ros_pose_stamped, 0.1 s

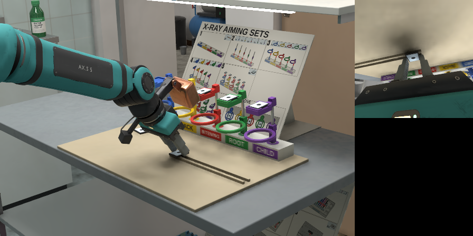R 549 311 32, 53 20 -82, -35 94 0, 30. Camera 92 -961 545, 32 90 -31, 94 -35 -4
pose: {position: {x: 0.5493, y: 0.3108, z: 0.0322}, orientation: {x: -0.171, y: 0.939, z: 0.053, w: 0.294}}
gripper: {position: 0.0297}

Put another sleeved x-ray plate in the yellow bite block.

pose: {position: {x: 0.5531, y: 0.3187, z: 0.0599}, orientation: {x: -0.170, y: 0.938, z: 0.056, w: 0.296}}
gripper: {position: 0.0213}
